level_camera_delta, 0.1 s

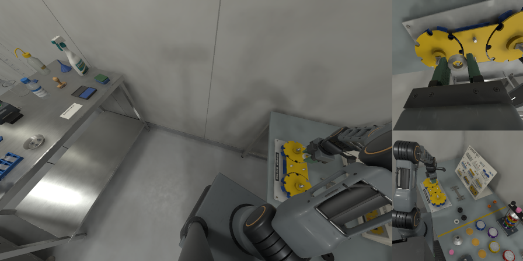R 557 620 225, -1 100 0, -32 0 -95, 37. Base. Camera 1600, 0 86 52, 100 0 0

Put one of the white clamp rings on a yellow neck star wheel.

R504500544501500500488
